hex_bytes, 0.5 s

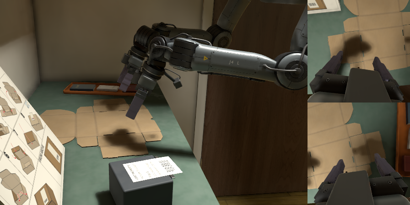R -116 340 1186, -45 89 -8, -17 0 99, 94. L -54 340 916, -42 91 4, 9 0 100, 94. Base. Camera 1242, 1 33 94, 100 -2 0

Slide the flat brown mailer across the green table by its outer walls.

7137F2A138008008006CF71E7EAA188008008006CF800800800
